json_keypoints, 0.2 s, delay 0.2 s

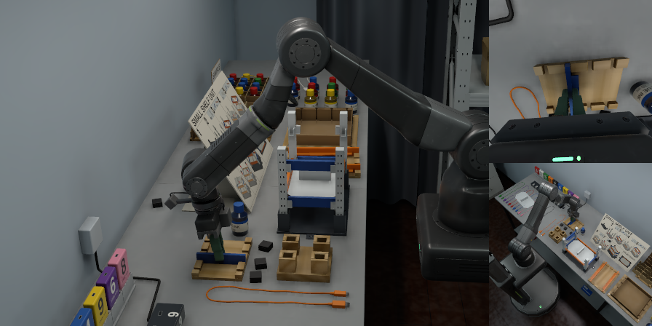R 628 47 35, -14 0 -99, 1 -100 0, 7. Base. Camera 283 1454 936, 17 -89 -42, -98 -17 -5
{"arm": {"points": [644.4, 48.0, 153.5, 627.8, 60.9, 34.6, 628.1, 34.1, 34.6]}, "base": [0.0, 0.0, 0.000]}

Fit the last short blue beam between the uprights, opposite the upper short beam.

{"arm": {"points": [644.5, 47.7, 181.1, 627.9, 57.3, 62.2, 628.1, 37.3, 62.3]}}
